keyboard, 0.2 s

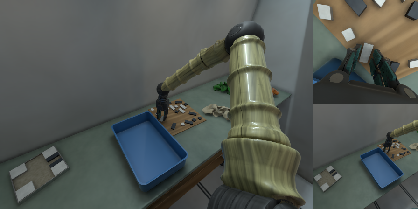R 39 664 746, -1 100 0, 91 1 -42, 36. Base. Camera 707, 0 60 80, 100 0 0

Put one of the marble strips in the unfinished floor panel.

> f5
